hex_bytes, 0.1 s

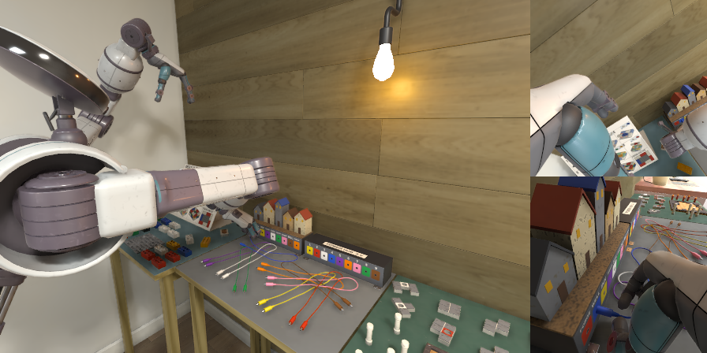R -69 540 1157, 32 89 33, 73 0 -69, 5, tips 24 40 133, 27 76 135, 9 54 93. L -358 -77 1109, 0 100 0, -69 0 -73, 119, tips 21 14 152, 30 -130 154, 6 -130 154. Base. Camera 570, 0 22 98, 100 2 0

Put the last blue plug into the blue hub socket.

7D28067BF800800800F08800800800800800800800800800800800800800800800000800800800800800800800800800800800800
